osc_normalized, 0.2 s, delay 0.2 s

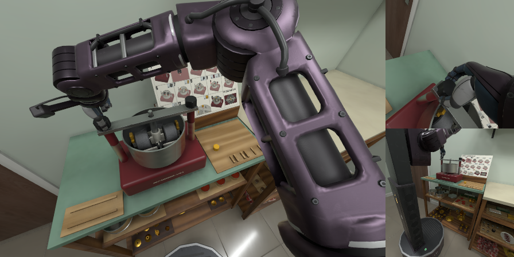R 465 199 1108, 0 0 -100, 86 51 0, 36, tips 12 15 104, 21 63 105, 6 64 106, -8 35 47, -18 35 43. Base. Head -8 46. Camera 132 -12 1395, 69 -10 -72, -14 -99 0

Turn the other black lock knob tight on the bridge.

[0.005, -0.001, 0.005, 0.000, 0.000, 0.019, -0.33, 0.003, 0.024, 0.006, -0.001, -0.022, 0.006, 0.000, -0.029, 0.005, 0.000, 0.006, 0.014, 0.000, 0.000, 0.000, 0.000, 0.000, 0.000, 0.000, 0.000]
